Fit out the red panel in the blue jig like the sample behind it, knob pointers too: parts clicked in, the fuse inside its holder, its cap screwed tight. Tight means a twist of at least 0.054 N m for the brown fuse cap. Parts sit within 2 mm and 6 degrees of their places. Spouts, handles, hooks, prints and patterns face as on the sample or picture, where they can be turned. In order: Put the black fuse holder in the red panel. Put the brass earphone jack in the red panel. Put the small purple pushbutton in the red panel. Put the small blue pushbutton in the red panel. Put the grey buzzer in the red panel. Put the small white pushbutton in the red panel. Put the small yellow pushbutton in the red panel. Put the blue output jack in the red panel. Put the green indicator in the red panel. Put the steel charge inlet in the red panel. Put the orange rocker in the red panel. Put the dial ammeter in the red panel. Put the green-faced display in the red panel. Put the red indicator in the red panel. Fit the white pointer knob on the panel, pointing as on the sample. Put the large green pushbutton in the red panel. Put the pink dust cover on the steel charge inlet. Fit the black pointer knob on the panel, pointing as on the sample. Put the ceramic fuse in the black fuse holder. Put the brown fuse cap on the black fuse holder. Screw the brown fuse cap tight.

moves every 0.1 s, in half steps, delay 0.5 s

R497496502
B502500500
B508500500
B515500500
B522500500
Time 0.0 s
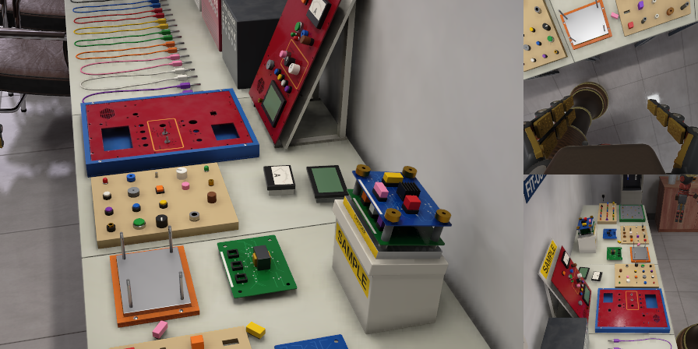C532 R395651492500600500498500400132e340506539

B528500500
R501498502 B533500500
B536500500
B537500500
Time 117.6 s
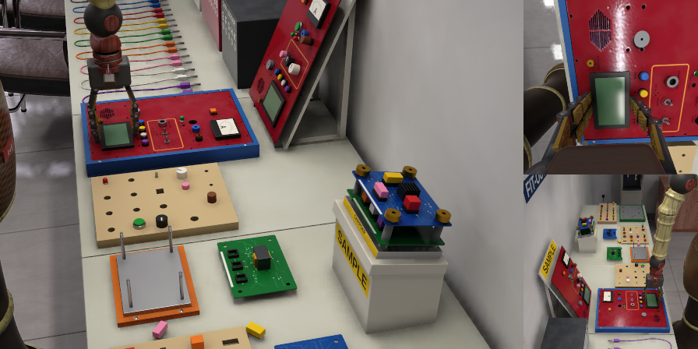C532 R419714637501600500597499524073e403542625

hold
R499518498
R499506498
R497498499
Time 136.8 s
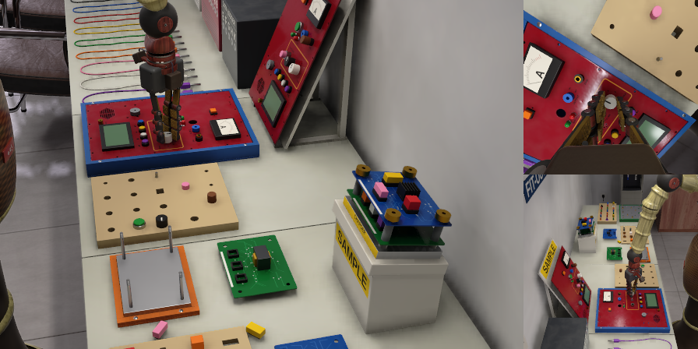C532 R450712632501600500433500426021e417545616

R499530498
R497516499
R497502499
R497496499
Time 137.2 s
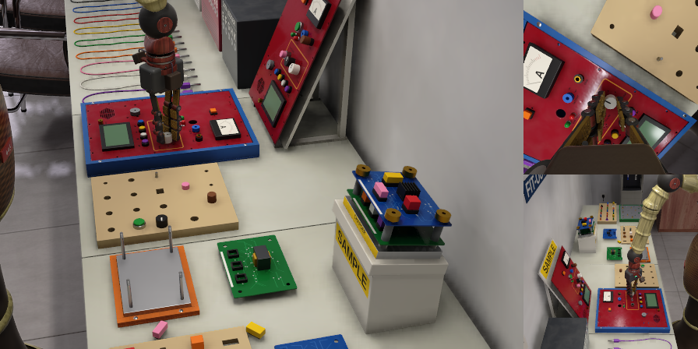C532 R450713632501600499433500426021e418546617

R497490499
R496488498
hold
hold
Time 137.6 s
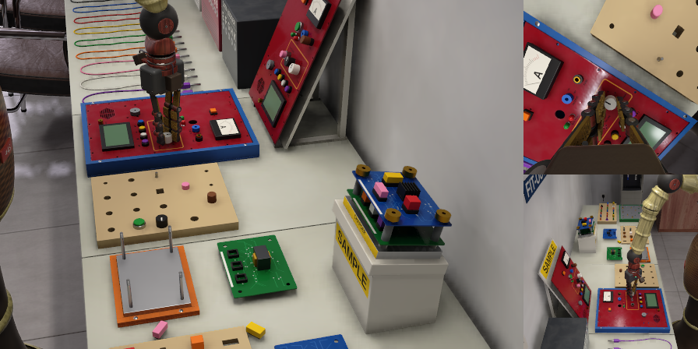C532 R450713632500600499433500426021e418546617

hold
hold
R497492499502500499510
R497492499502500499507
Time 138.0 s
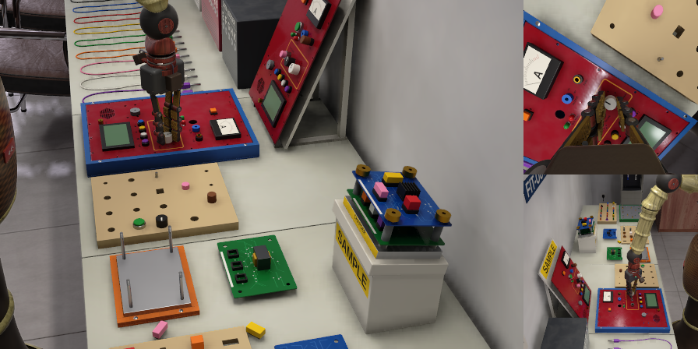C532 R450713632500600499433500426021e417545616

hold
hold
hold
R498494497
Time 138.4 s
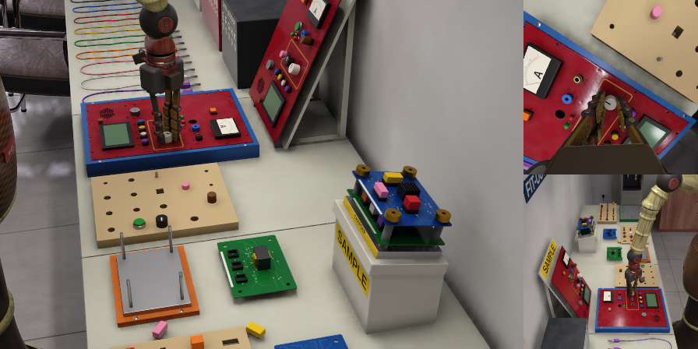C532 R450713632501600499433500426021e417545616

R498496497
R499482498
R499464496500498500500
R495442479500494500500
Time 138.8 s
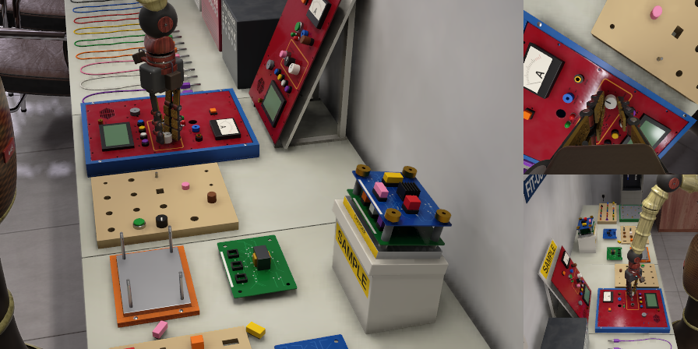C532 R449712633501600499433500426028e417544616

R493434457501490502505
R491452426501482502500
R492480402500476500500
R491496393498474501500
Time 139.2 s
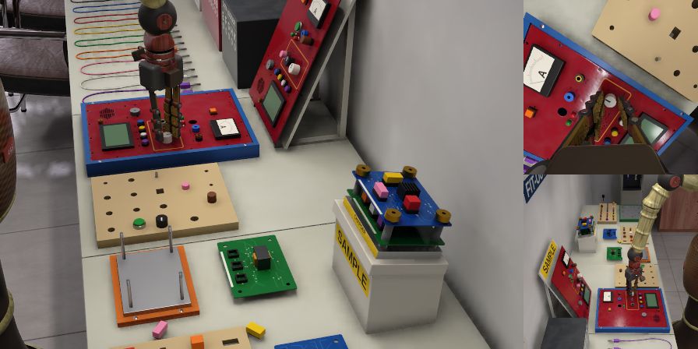C532 R450709632501600500434500425028e415541615

R492498395498472501500
R492496395499472498500
R488498392499472498500
R488498392498472501500
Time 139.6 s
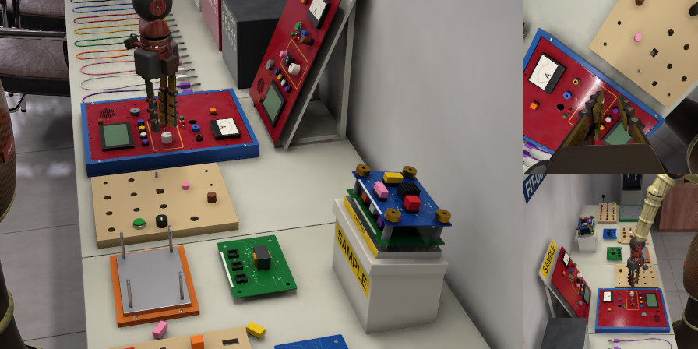C532 R448699621501600500442501419028e412533607

R489498391498472501500
R492498392497472499500
R491500393497472499500
R489504394500472500500
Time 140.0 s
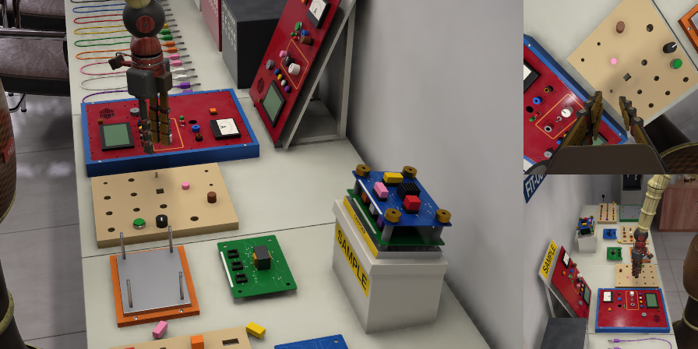C532 R447699594501600501462501407033e415530588

R491514400500474500500
R493536425497482499500
R494554456497488499500
R498550482
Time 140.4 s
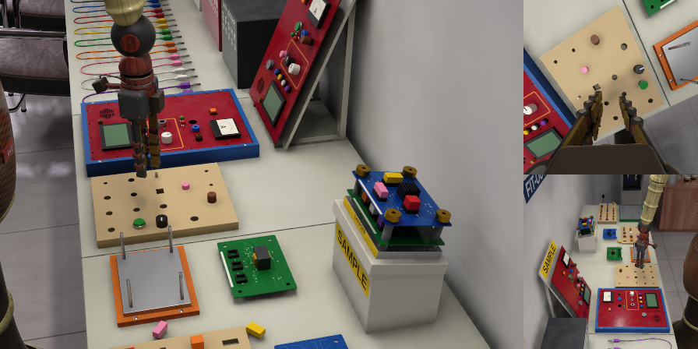C532 R445699571501600500482500402033e415530572

R499534496
R496516501
hold
hold
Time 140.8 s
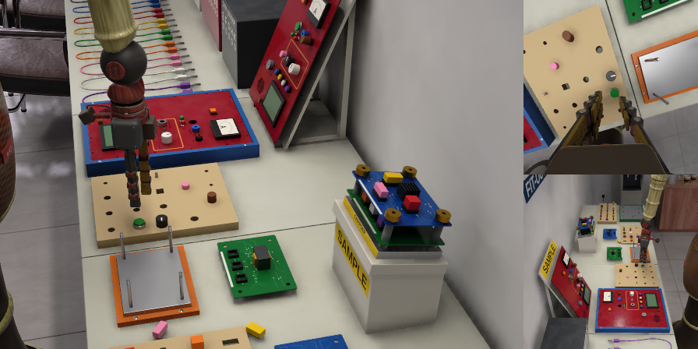C532 R444707555501600501497501400033e418536559

hold
R500514500
R500530500500500500467
R498528501
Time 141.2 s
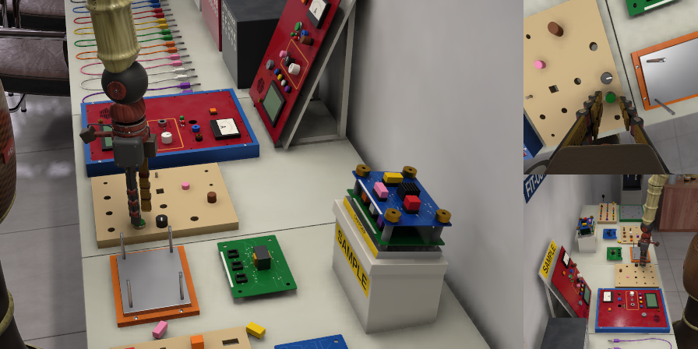C532 R444712554501600500498500400033e421541558

R500514500
hold
R497498499
hold
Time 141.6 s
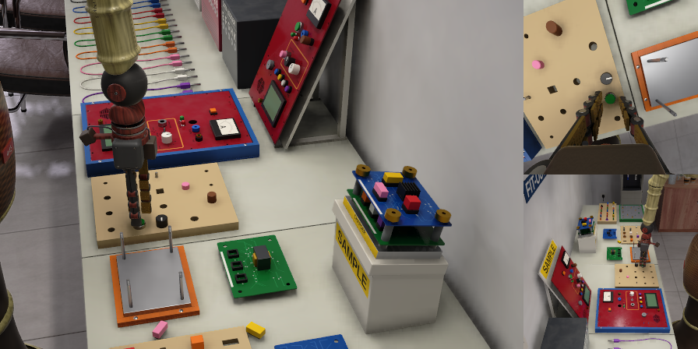C532 R444715554501600500498500400033e423544558

hold
hold
R497478499
R497456499
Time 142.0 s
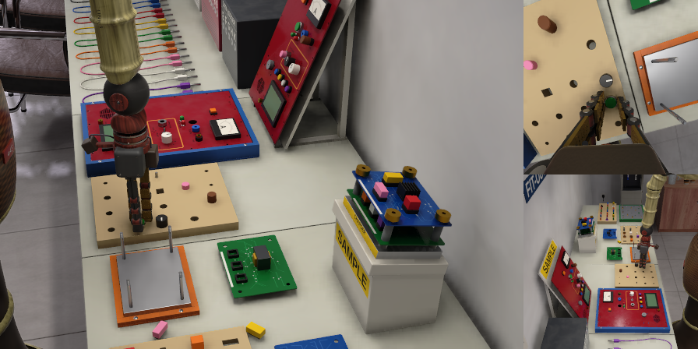C532 R444717554501600500498500400024e424546558

R498430501
R498410508
R505404528
R507416550
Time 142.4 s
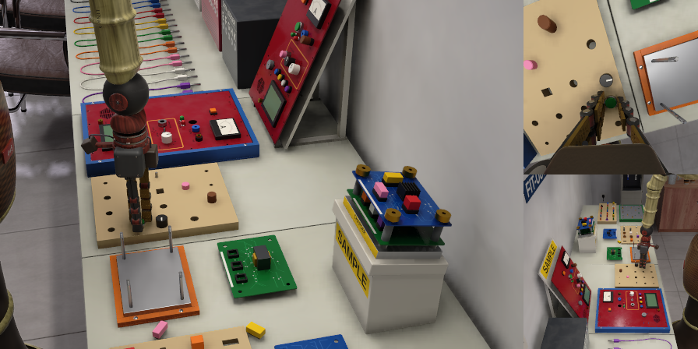C532 R444716554501600500498500400024e423545558

R513448580
R518480601
R521498609
R519500610
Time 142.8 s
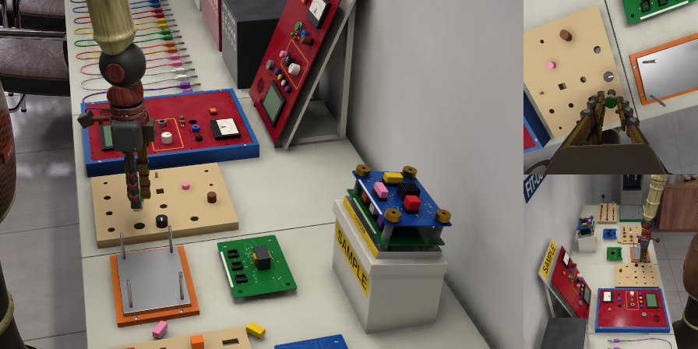C532 R444701556502600500498500400023e416534560

R518498609
R517496607
R517498607
R518498609
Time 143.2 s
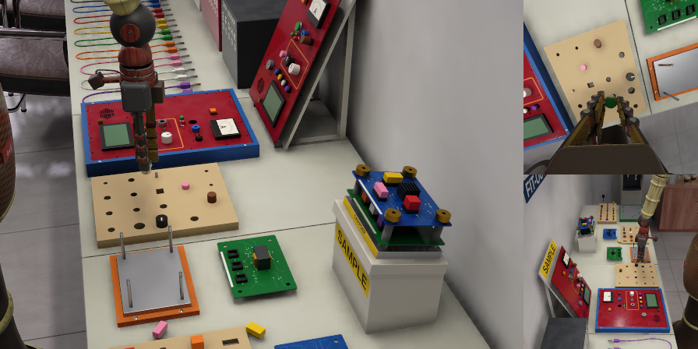C532 R448692574501600499498499400023e411525572

R518498609
R519498608
R518500606
R518498609
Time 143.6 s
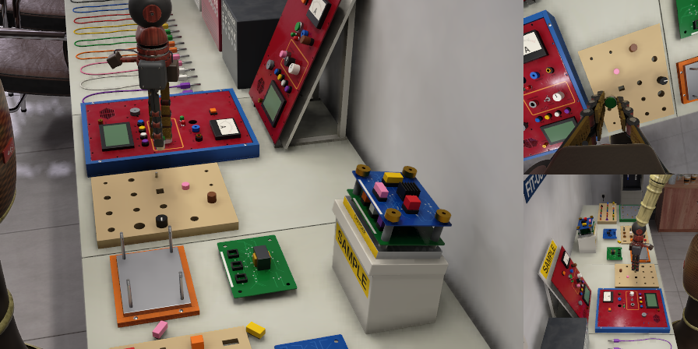C532 R453692601501600499498499400023e411527592

R517498607
R518500606
R518512601
R515528591
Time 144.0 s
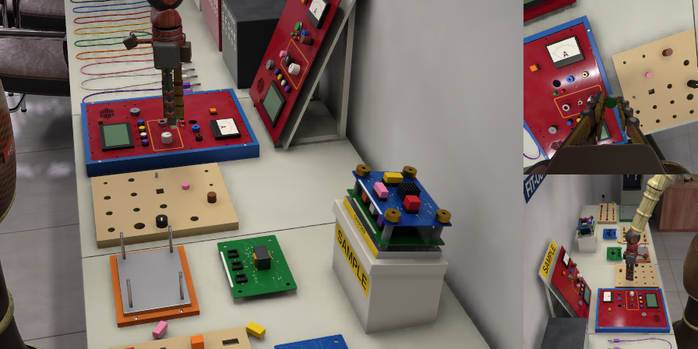C532 R457692625501600499498499400023e411530606

R510550561
R505564528
R500556507
R499536498
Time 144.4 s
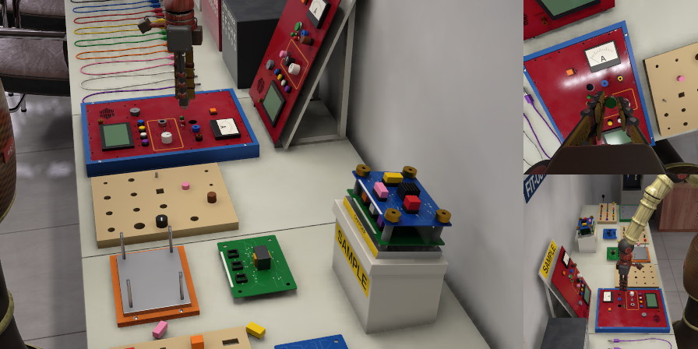C532 R461694648501600499498499400023e411537619

R498516497
hold
hold
R497502499
